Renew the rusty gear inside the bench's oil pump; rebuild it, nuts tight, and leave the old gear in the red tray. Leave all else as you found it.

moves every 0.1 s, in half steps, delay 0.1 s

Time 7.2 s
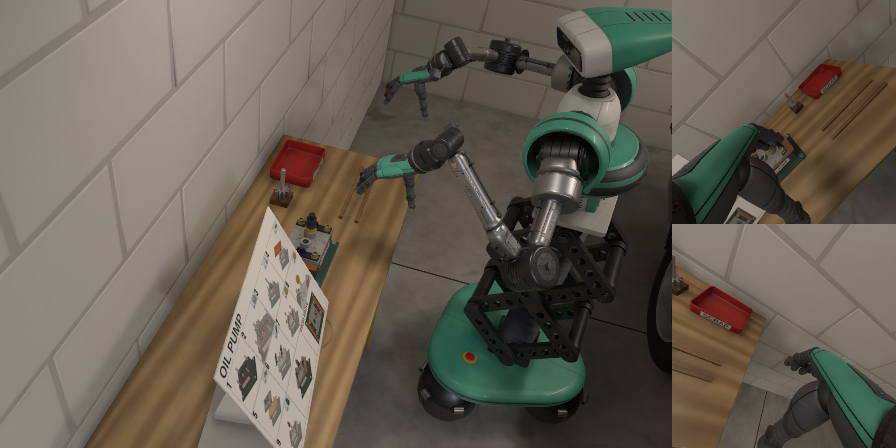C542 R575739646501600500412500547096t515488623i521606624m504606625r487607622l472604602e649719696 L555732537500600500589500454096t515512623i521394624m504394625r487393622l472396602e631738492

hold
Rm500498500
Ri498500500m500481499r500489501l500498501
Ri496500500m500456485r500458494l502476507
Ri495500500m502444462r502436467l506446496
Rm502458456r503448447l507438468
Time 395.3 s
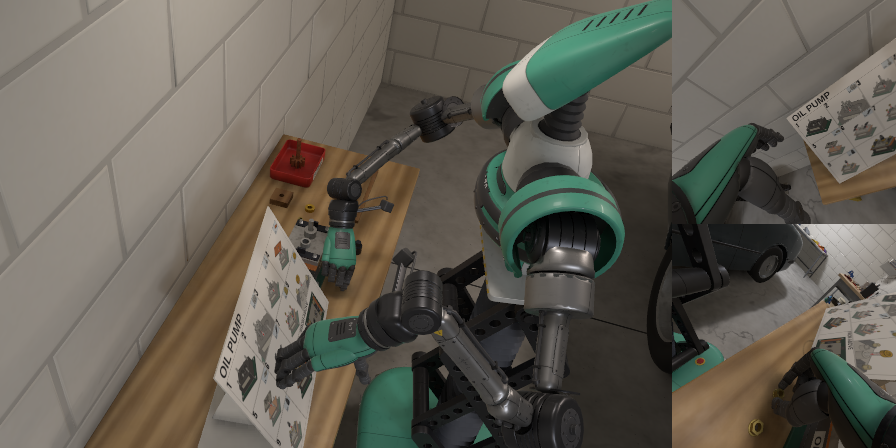C542 R535780511501600500503500400004t515534625i515561626m506544574r490540566l478539560e584717597 L518698389500600500600500492096t515512623i521394624m504394625r487393622l472396602e600708379

Rt502517494i503482493
R498496501m500500497r500500497l501501497
R500490500t502517494m500500497r500500497l501500497
R500480500m500500497
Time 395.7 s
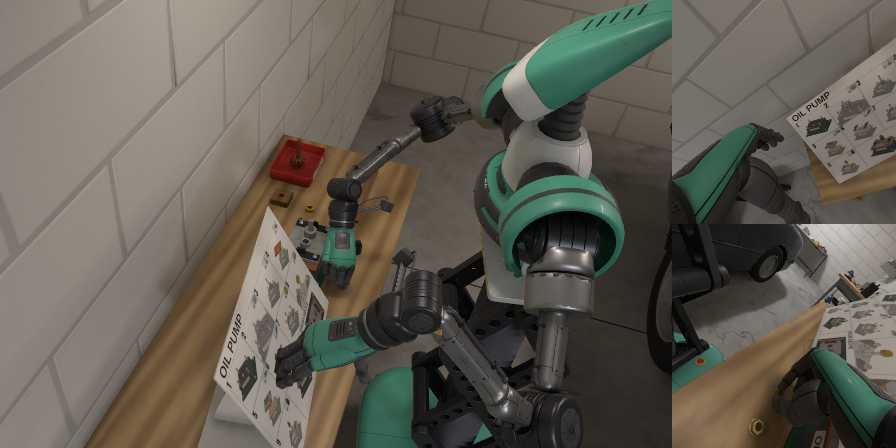C542 R535780511501600500503500400000t515536624i516558625m507544571r490540563l479539557e584717597 L518698389500600500600500492096t515512623i521394624m504394625r487393622l472396602e600708380

R500478500m500500497r500500497l500500498
R500480500
R500486500m500500497r500501497l500500498
R500492500
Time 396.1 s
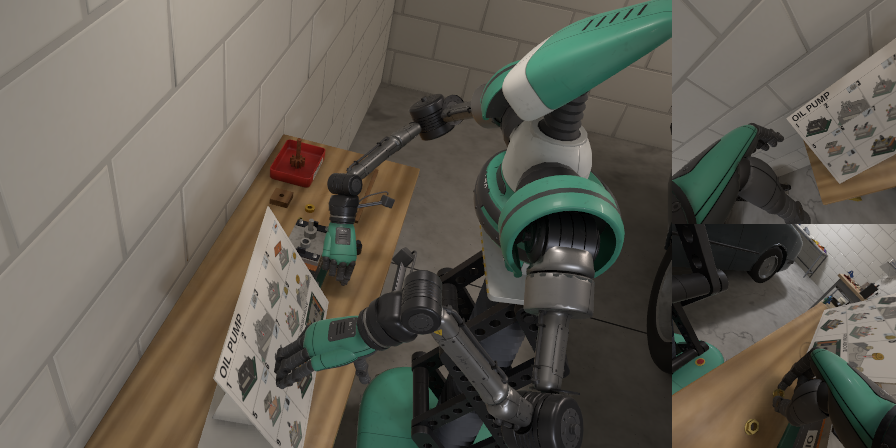C542 R535777511500600500503500400000t515536624i516558625m507544568r490540560l479540554e584716598 L518698389500600500600500492096t515512623i521394624m504394625r487393622l472396602e600708380

Rm500500497r500501498l500501498
hold
Rm500500497r500501498
R498496501
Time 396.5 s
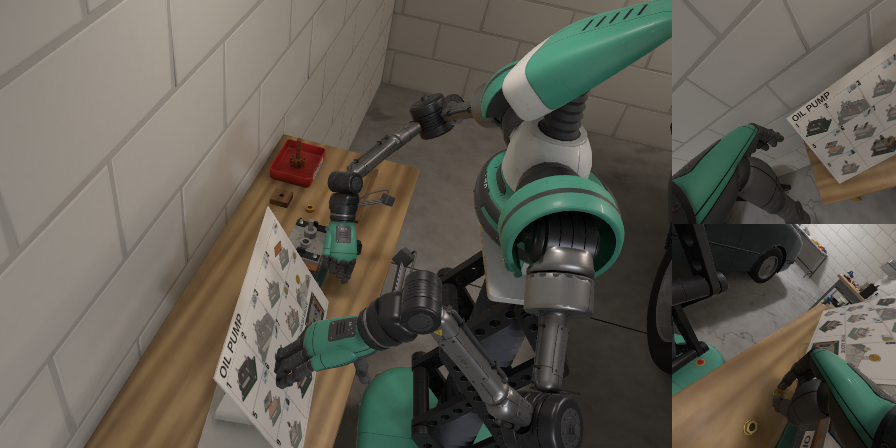C542 R535776511500600500503500400000t515536624i516558625m507544565r490541557l478540552e584715598 L518698389500600500600500492096t515512623i521394624m504394625r487393622l472396602e600708380

R494482502m500501498r499501499l500501499
R484464505500496500500
R468446509500492500500
R451434513497490499500
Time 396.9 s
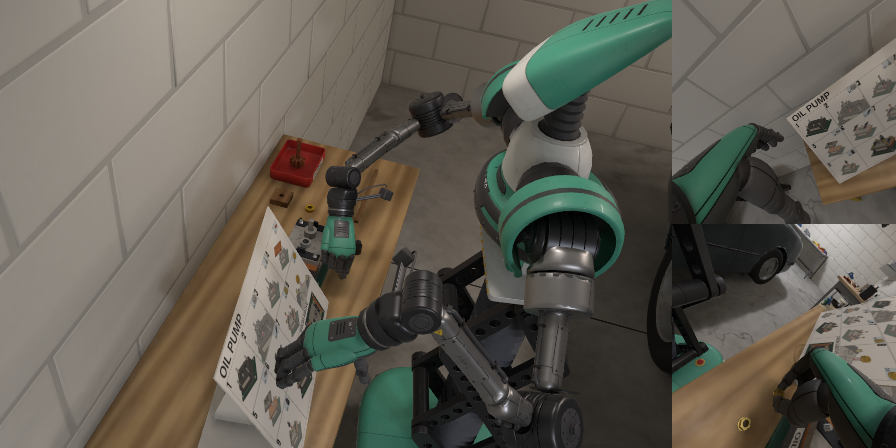C542 R533771512500600500504500400001t515536624i516558625m507545562r490542556l478541551e583714598 L518698389500600500600500492096t515512623i521394624m504394625r487393622l472396602e600708379

R442432514497488499500
R439438513497486499500
R447462513497488499500
R459488510498490501500
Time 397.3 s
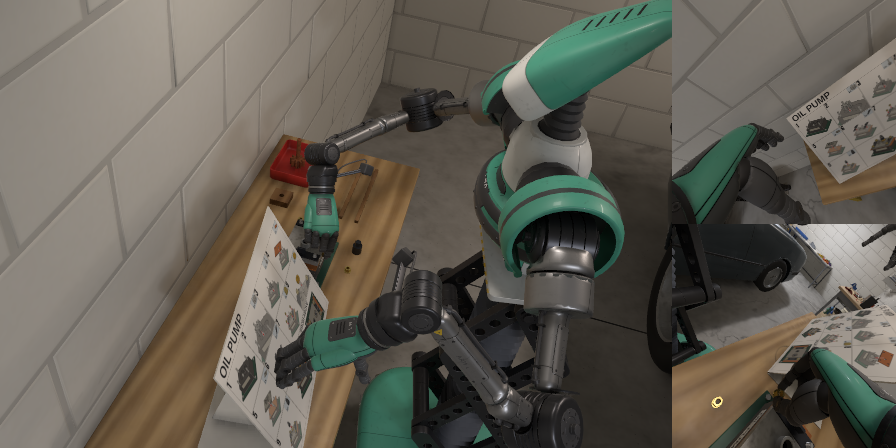C542 R521758515501600498513498401001t515536624i516558625m507545562r490542556l478541551e576710596 L518698389500600500600500492096t515512623i521394624m504394625r487393622l472396602e600708380

R478506507
R492508503
R498508501
hold
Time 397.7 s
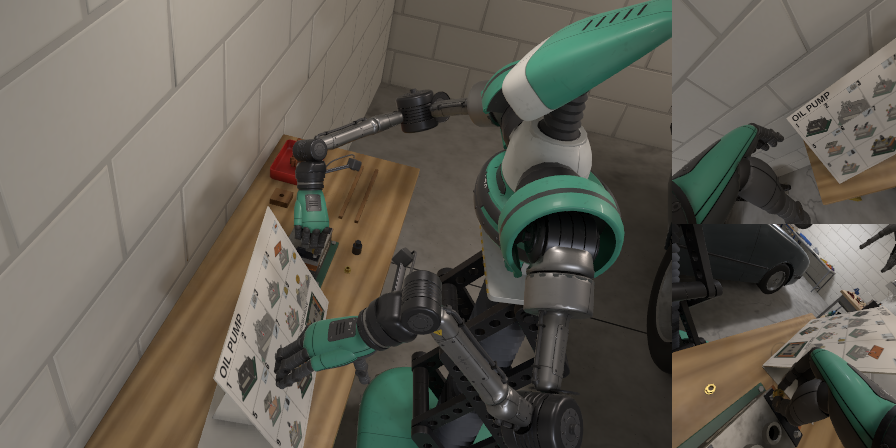C542 R517759516501600498516498401001t515536624i516558625m507545562r490542556l478541551e573709593 L518698389500600500600500492096t515512623i521394624m504394625r487393622l472396602e600708380

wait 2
R500502500t503519493i503482493r500501500
R500508500497500499500
R500512500t503520493
R502512499500506500500t502518493e502498506
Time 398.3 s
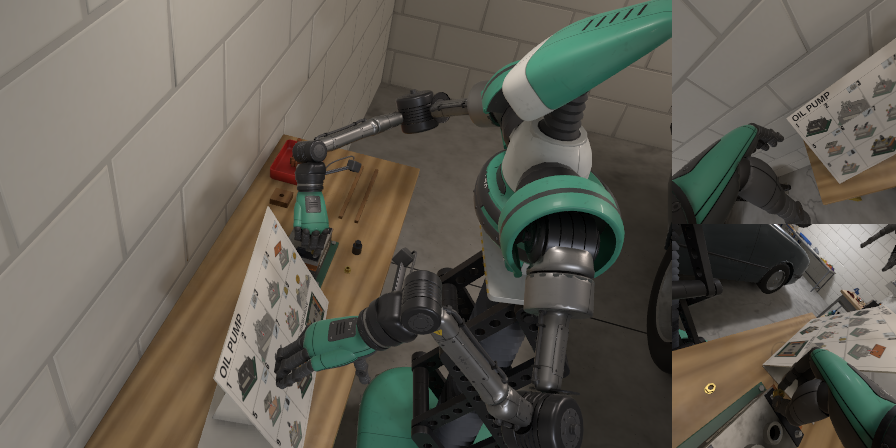C542 R517760516501600498516497401001t515536624i516558625m507545562r490543556l478542551e573710593 L518698389500600500600500492096t515512623i521394624m504394625r487393622l472396602e600708380

R502508499504544499500t502517494i503484494
R503506498509584499500t502515495i503486495
R503504498506606498500t501513496i502488496
R503504498502608499500t502512496i501489496e552530521
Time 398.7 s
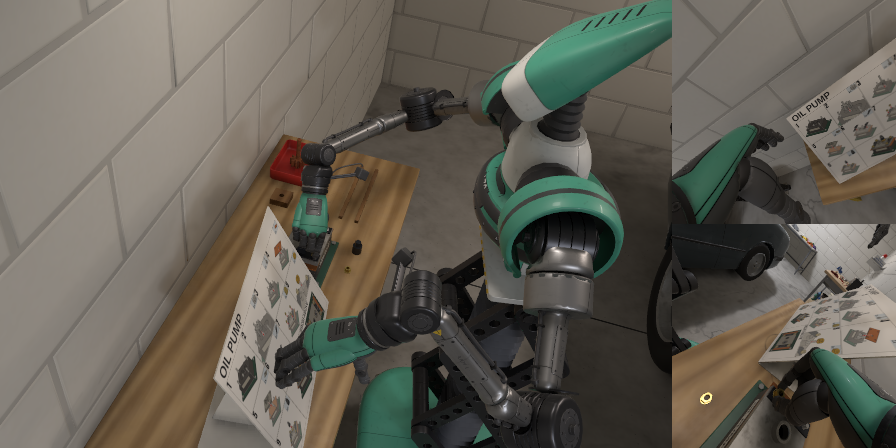C542 R517762516501600500488500401001t515536624i516558625m507545562r490543556l478542551e577709597 L518698389500600500600500492096t515512623i521394624m504394625r487393622l472396602e600708379

R502504499500610500500t503511497i501490497
R499504498500608500500t503509497i501492497
R499502498499576503500t501503499i501497499
Rt500499500i500501500
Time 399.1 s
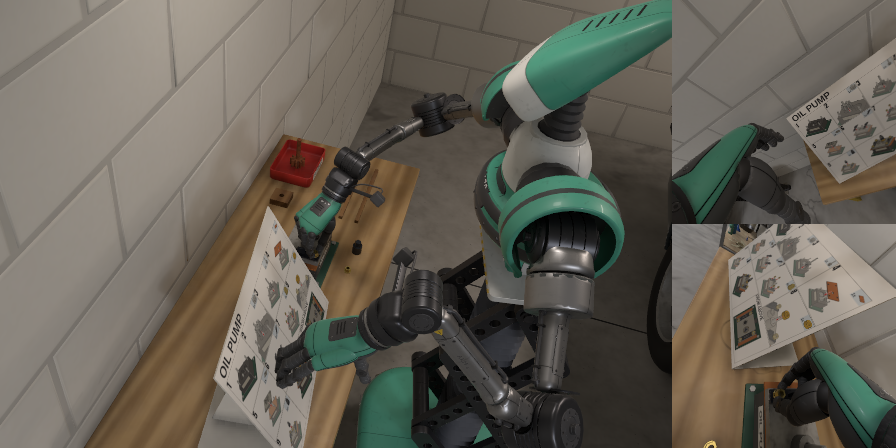C542 R517761516501600501423501436001t514535624i516558625m507545562r490543556l478542551e585716599 L518698389500600500600500492096t515512623i521394624m504394625r487393622l472396602e600708379

R500504500501508502500
R500502500502498499500t501499500i500502500
R500502500502462499500t501498500i500503500
R502502499500418500500t501497500i500504500
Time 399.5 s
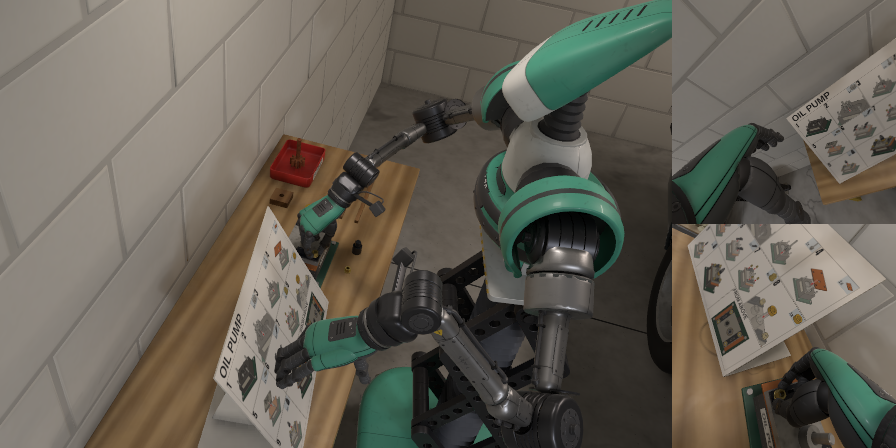C542 R517762515500600500415501448004t514533624i516560626m507545562r490543556l478542551e586718598 L518698389500600500600500492096t515512623i521394624m504394625r487393622l472396602e600708379

R499500503498394501500t500497500
R498498504497390499500
R497496502497388499500t500499500i499500500m500499504r500498503l500499501
R499496498497392499500t501503500i499498500m499498512r500497510l501498509
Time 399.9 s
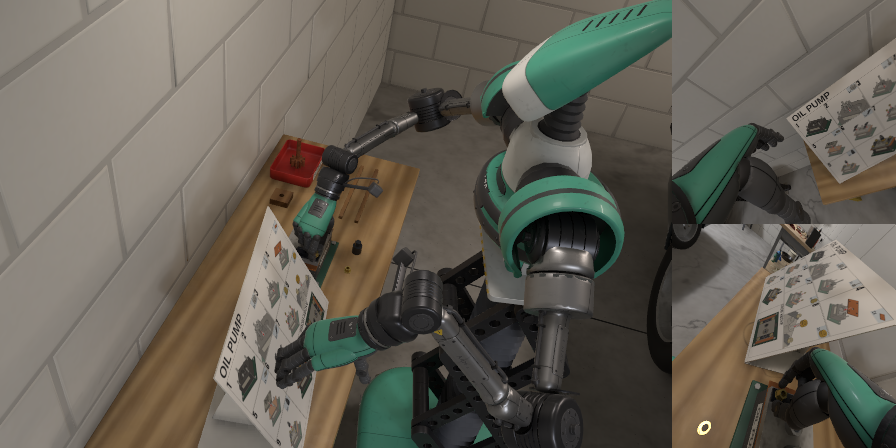C542 R517762516501600501463502407009t514530624i516564625m507545562r490543556l478542551e580711599 L518698389500600500600500492096t515512623i521394624m504394625r487393622l472396602e600708379

R501496497497428499500t501506500i500495500
R502498499500470500500l501499506
Rt500503499i500497499
R501498502500506500500t501506498i501495498m500500499r500501499l500500499
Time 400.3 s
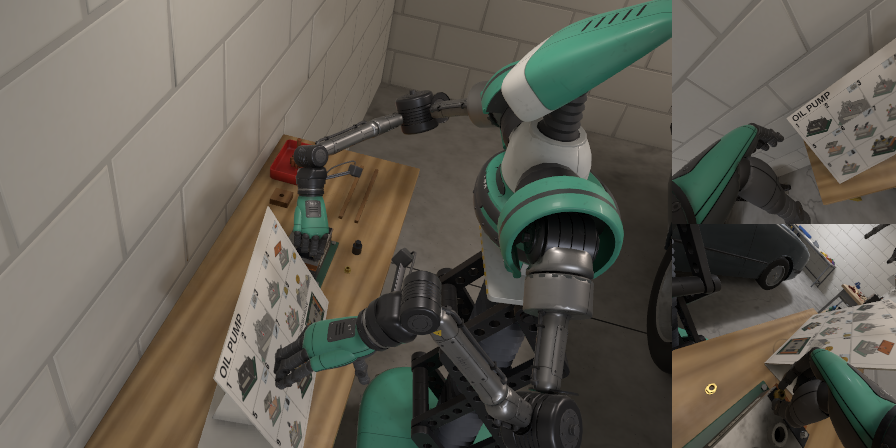C542 R517762516501600501514500401004t515533625i516560626m506543574r490540566l479539559e573710593 L518698389500600500600500492096t515512623i521394624m504394625r487393622l472396602e600708379

R500500500500540500500m500500497r500500497l500500498
R500502500500580500500t501508498i501493498l500500497
R500500500500602500500t501509498m500500497r500500497
R502500499500608500500t501510497i501492498m500500497l501501498
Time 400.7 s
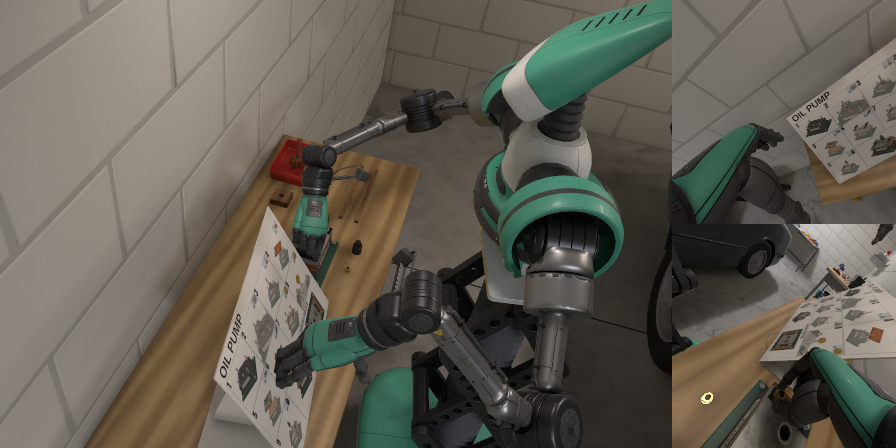C542 R517762516501600501487501401002t515534624i516559625m506543572r490540564l479539558e577710597 L518698389500600500600500492096t515512623i521394624m504394625r487393622l472396602e600708379

R502502499500608500500t502510497i501491497m500500497r500501498l501501498e539528508
R499502498498606501500
R497500499499578503500t501504499i500496499m501500500l500499500
R499500498501540502500t501500500i500501500m500500502r500499501l500499501
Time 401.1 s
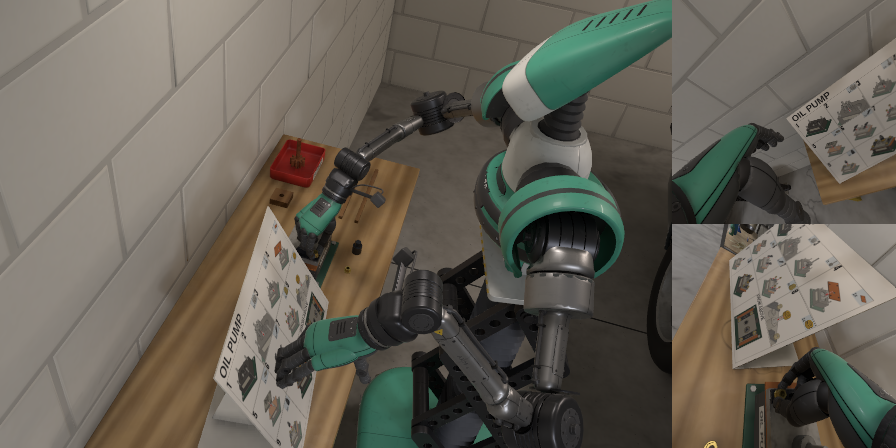C542 R517762515501600500423501436001t514535624i516558625m506544569r490541561l479540555e585715599 L518698389500600500600500492096t515512623i521394624m504394625r487393622l472396602e600708379

R500500500t500499500i500502500
Rt500499500i500502500l500500501
R500500500500470500500t501498500i500503500
R500502500502428499500
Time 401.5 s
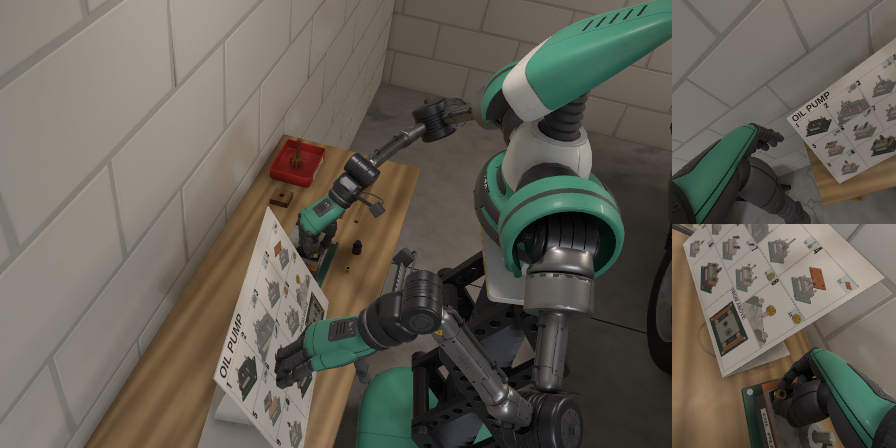C542 R517762515500600500413500450004t514533624i516560625m506544571r490540562l479539556e586717598 L518698389500600500600500492096t515512623i521394624m504394625r487393622l472396602e600708379

R499500503500400500500
R499498503498394501500t500499500r500500501
R499498503497392499500t500499500i499501500m500500502r500500502l500500502
R498498501497390499500
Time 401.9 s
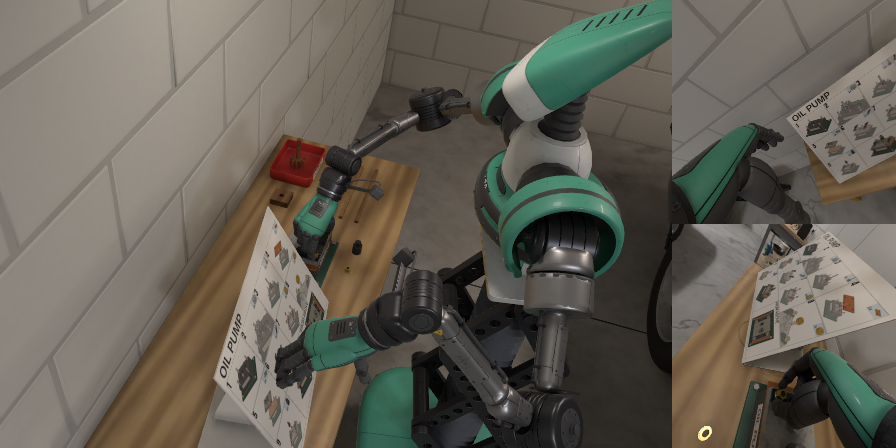C542 R517762516500600502456501410007t515531624i516562625m506544571r490540562l478539556e581711600 L518698389500600500600500492096t515512623i521394624m504394625r487393622l472396602e600708379

R499496498497412499500t500503500i499502500m500500503r500500503l501500503
R501496497497454499500t501506499i501496499m500500501r500501501l501500501
Rt500502500i500499500m500500501r500500502l500500501
R501500502t501500500i500497501m500500501r500500501
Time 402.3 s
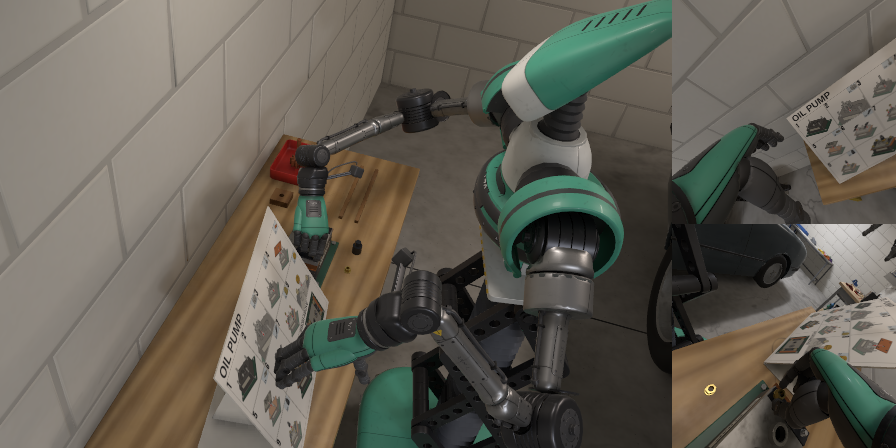C542 R517762516500600500512500401006t515532624i515563625m506544574r490540565l479539559e573709593 L518698389500600500600500492096t515512623i521394624m504394625r487393622l472396602e600708379

R501500502502524499500t500499500
R500502500502564499500i500496500
R500500500500596500500t501508498i501494498m500500499r500500499
R502500499500606500500t501509498i501493497m500500497r500501498l501500498e549514535
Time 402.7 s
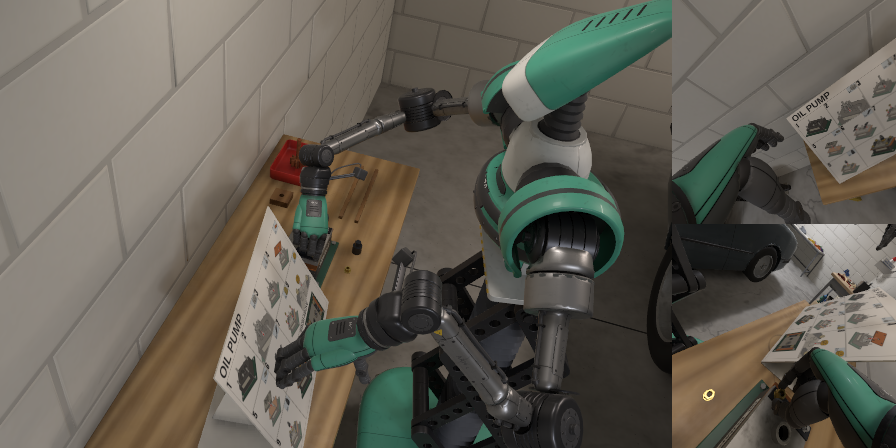C542 R517762516501600501493501400005t515532624i515561626m506543574r490540566l478539560e576709596 L518698389500600500600500492096t515512623i521394624m504394625r487393622l472396602e600708379

R502500499500606500500t501510498i501493498r500500497e547536510
R499500498501608502500t501509497i501492497m500500497r500500497l501500497
R497498499501592502500t501504499i501495499m500500499r500500499l500500499
R496498501499554503500t500499500i500499500m500500501r500500502l500500501
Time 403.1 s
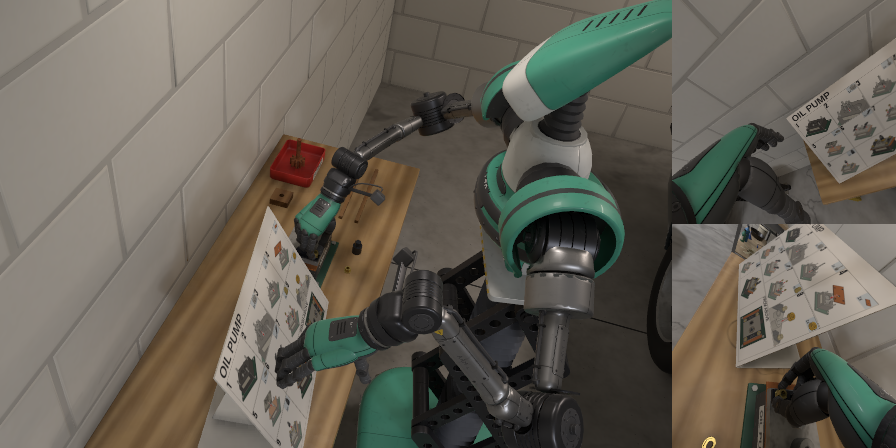C542 R517762515501600501428501431001t515535624i516560625m506544571r490540563l479539557e585715599 L518697389500600500600500492096t515512623i521394624m504394625r487393622l472396602e600708379

R497500502t500498500i500501500m500500502r500500502
R499500503500504500500t500498500i500502500
Rt499498500i499503500l500500501
R500500500
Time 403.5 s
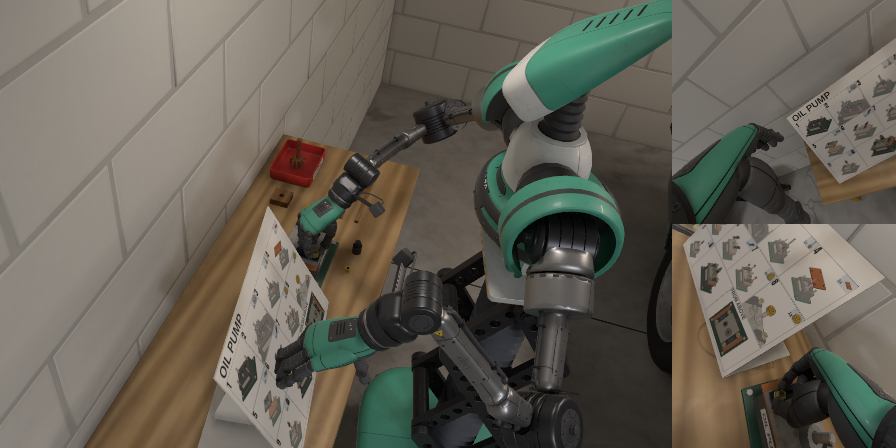C542 R517762515500600500413500450004t515533624i516560625m506544573r490540565l479539558e586718597 L518698389500600500600500492096t515512623i521394624m504394625r487393622l472396602e600708379

hold
Rt500499500i500501500m500500501r500500501
Rt500499500i500501500
R500500500500480500500
R502500499500440500500t500499500i500501500
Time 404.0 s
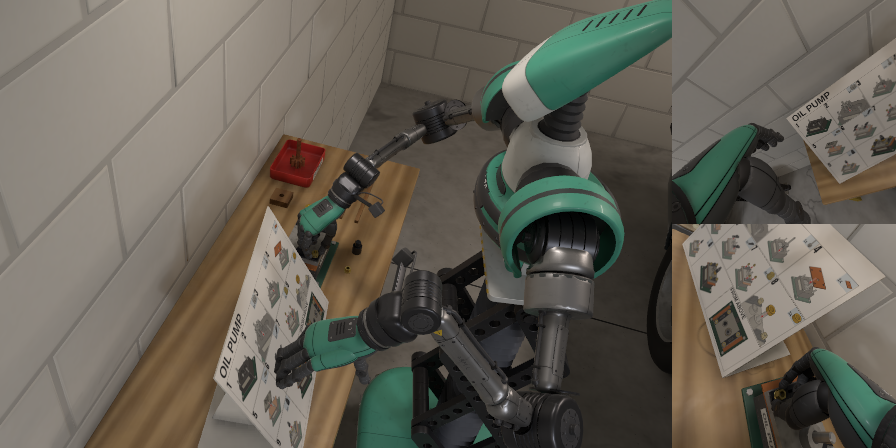C542 R517762515500600500413501450007t515531624i515562625m506544574r490540566l479539559e586718597 L518698389500600500600500492096t515512623i521394624m504394625r487393622l472396602e600708379

R501500502500406500500
R499498503500392500500
R498498501498402501500t500504500i500497500
R499496498498442501500i500496500
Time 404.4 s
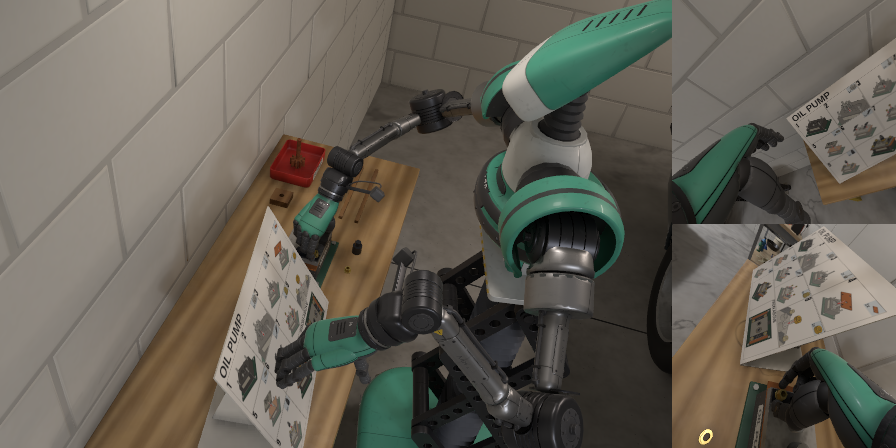C542 R517762516501600502452502412008t515530624i516563625m506544574r490540566l479539559e582712600 L518698389500600500600500492096t515512623i521394624m504394625r487393622l472396602e600708379

Rt500504500i500496500
Ri500498499
R503500501499512498500t501506498i501495498m500500499r500500499l500500499
R500502500499550498500m500500497r500500498l500500498
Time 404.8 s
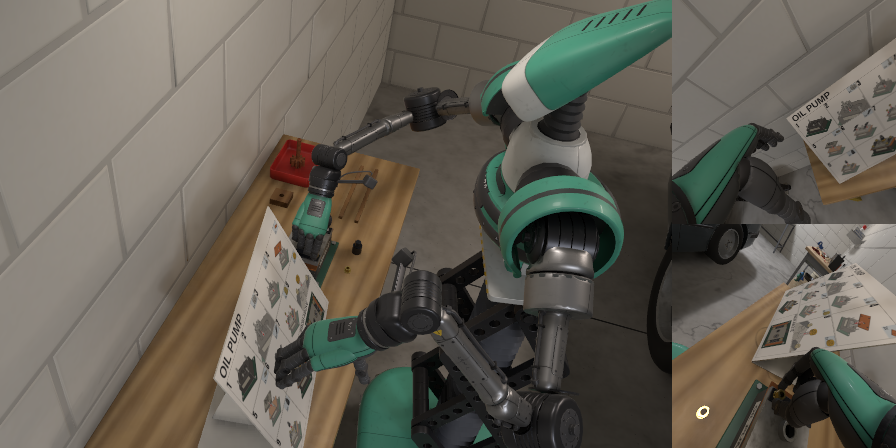C542 R517762516500600501476501403004t515533625i516560625m506544574r490540566l479539559e579711598 L518698389500600500600500492096t515512623i521394624m504394625r487393622l472396602e600708379

R500502500500586500500t501508498i501494499r500500497
R500500500501604502500t501509498i501493499m500500497r500500497l501501498
R499500498501602502500t501507498i500494498
R499500498500568500500t501502499i500498499m500500501r500500501l500500501
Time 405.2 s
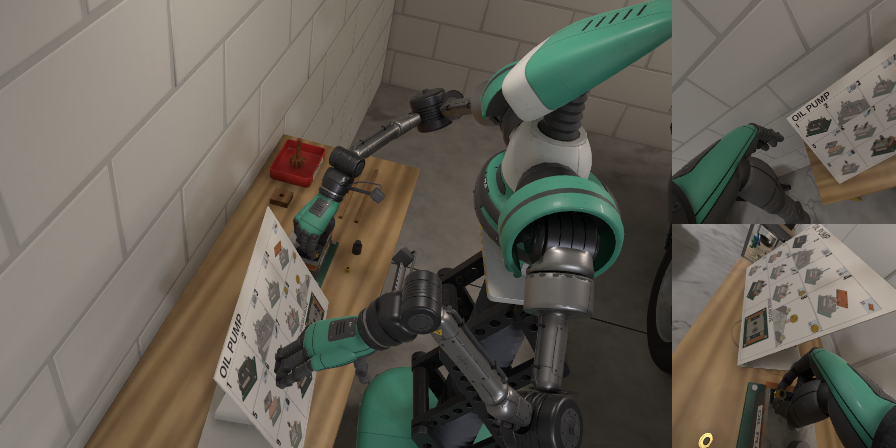C542 R517762515501600501433501426002t514534624i516558625m506544571r490540563l479539557e584713600 L518698389500600500600500492096t515512623i521394624m504394625r487393622l472396602e600708379

R499500498500530500500t501499500i500501499r500500502
Rt501498500i500502500
R500500500501494502500i500502500
R501502502500458500500
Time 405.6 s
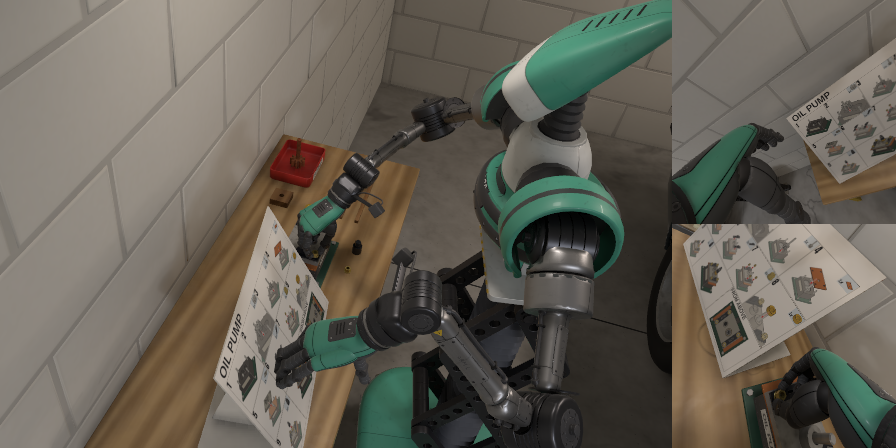C542 R517762515500600501413501450004t514532624i516559624m507544572r490540564l478539558e585717598 L518698389500600500600500492096t515512623i521394624m504394625r487393622l472396602e600708379

R501502502500418500500
R499498503500398500500
R499498503500394500500e466476491
R499498503499392498500
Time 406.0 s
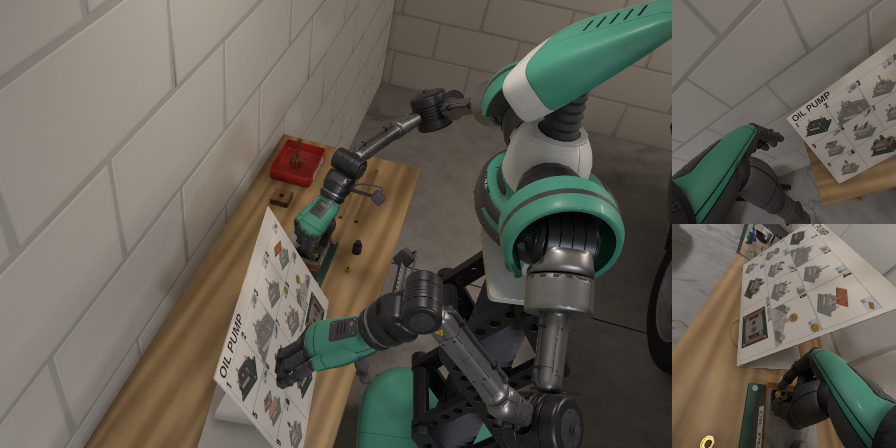C542 R517762515500600502445501417006t514532624i516561625m507544572r490540564l478539558e582711600 L518698389500600500600500492096t515512623i521394624m504394625r487393622l472396602e600708379

R500498500497392499500t500501501i499503501m500499502r500500502l501500502
R500498500497424499500t501501500i500501500
R500498500497466499500t501507499i500495499m500500501r500501500l501500500
Rt501508498i501493498m500500498r500501498l500500498
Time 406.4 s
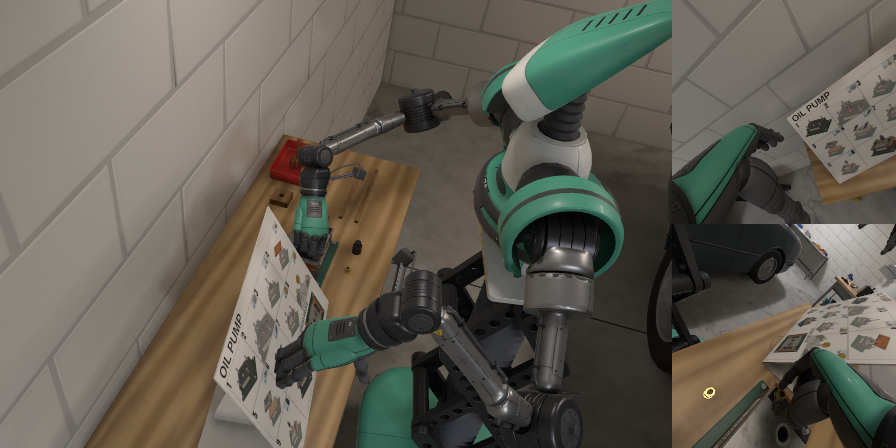C542 R517762516500600501509501400006t515532625i515562625m507543574r490540566l479539559e574710594 L518698389500600500600500492096t515512623i521394624m504394625r487393622l472396602e600708379

R501500502500504500500m500500497r500500497
R502500499502536499500t501507498i501495499m500500497r500500497l500500498
R502500499502576499500t501508498i501494499m500500497l500500498
R502500499500600500500t501509497i501493498m500500497r500501498
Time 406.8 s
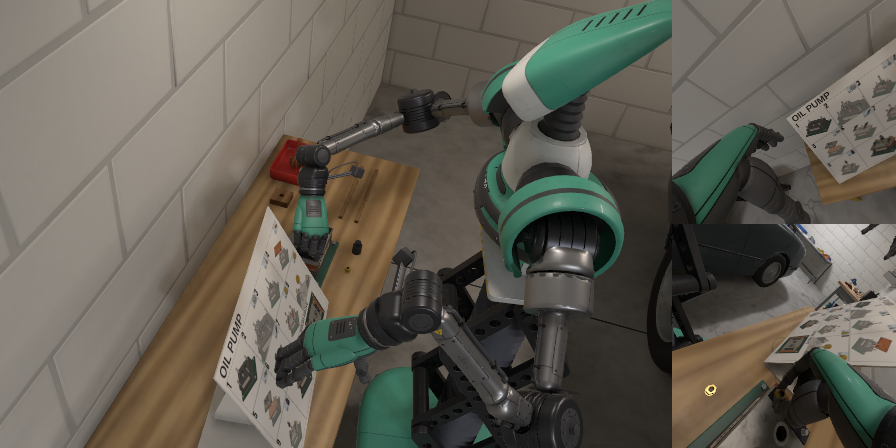C542 R517762516501600501504501400002t515534624i516559624m507544571r490540563l479539557e574710594 L518698389500600500600500492096t515512623i521394624m504394625r487393622l472396602e600708379

R502500499499604503500t502511497i501491497m500500497r500501498l500501498
R501502497501606502500t502512496i501490496r499501498l500501498
R499502498500606500500t503512496m500500498
R499500498498582501500t502506499i501495499m500500499r500500499
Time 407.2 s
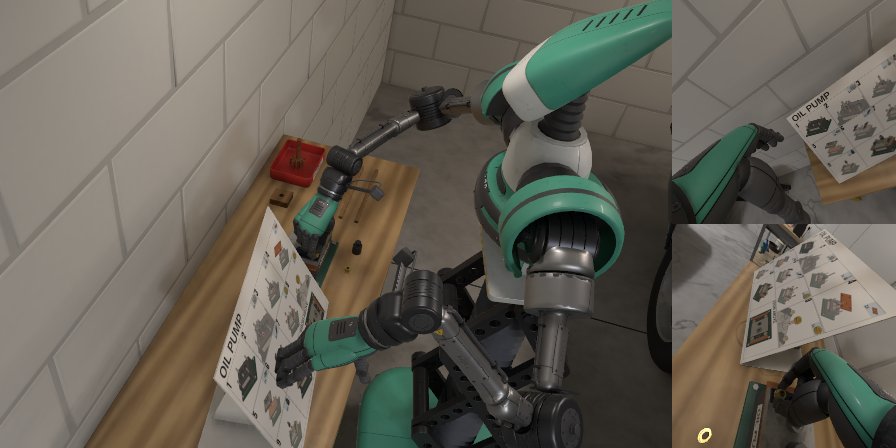C542 R517762516501600501438501422001t514535624i516558625m507544568r490541561l479540555e583712600 L518698389500600500600500492096t515512623i521394624m504394625r487393622l472396602e600708379

R499500498499542503500t500499500i500501500m500500501r501500501l500499501
R499500498t500499500i500501500
R500500500502502499500t501499500i500502500
R500500500502474499500t501499500i500503500
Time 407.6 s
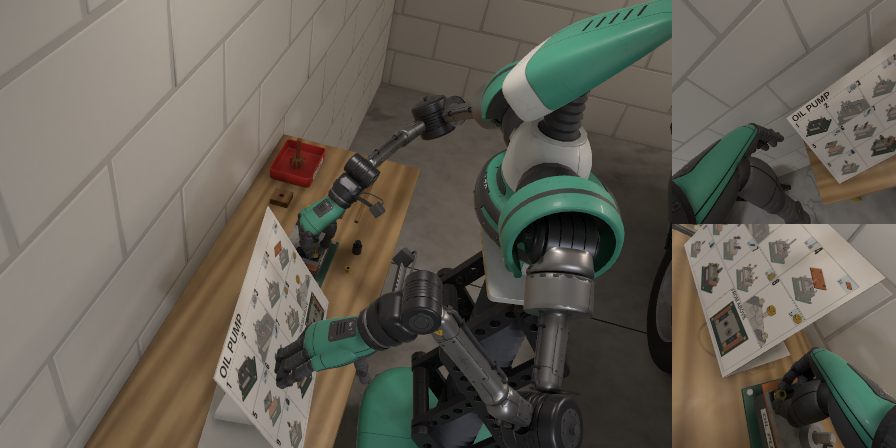C542 R517762515500600500414500450004t513533624i516559625m507544568r491541561l478540555e585716598 L518698389500600500600500492096t515512623i521394624m504394625r487393622l472396602e600708379

R500500500502432499500
R499500503500404500500
R499498503498396501500i499500500
R499498503498394501500i500499500
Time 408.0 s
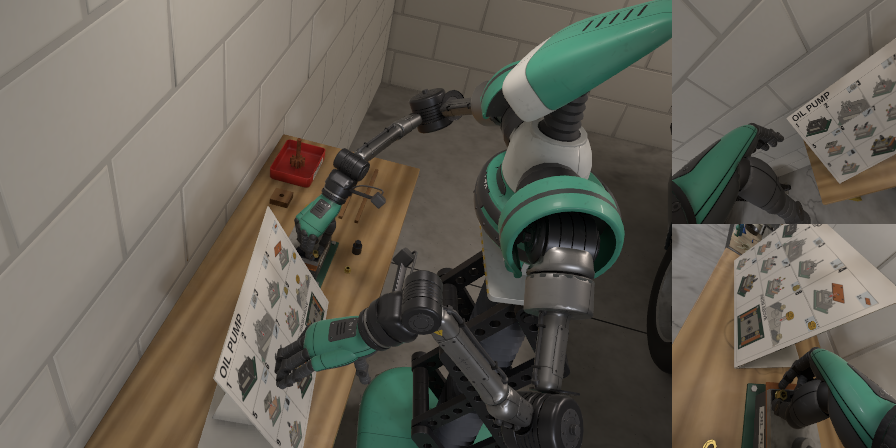C542 R517762515501600502439502421006t514532624i516562625m507544568r491541561l478540555e582711600 L518698389500600500600500492096t515512623i521394624m504394625r487393622l472396602e600708379

R498498501497390499500t500499500i500500501m500500501r500499501l500500501
R499498498497408499500t501504500i500498501m499500506r499499505l501499504
R499496498497448499500i500497500
R500498500500484500500t501502500i500499500
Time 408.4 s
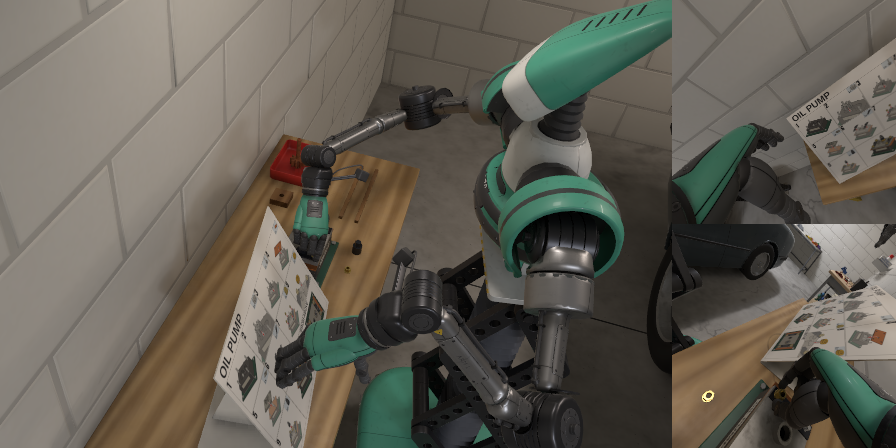C542 R517762516500600501505501400006t514532624i516562626m507544570r491541563l478539557e574708595 L518698389500600500600500492096t515512623i521394624m504394625r487393622l472396602e600708379

Rt501507498i501495498m501500500r499500500l500501500
R503500501502522499500m500500497r500500498l500501498
R500500500502560499500t501508498i501493498r500500497
R500500500500592500500t501509498m500500497l500500498
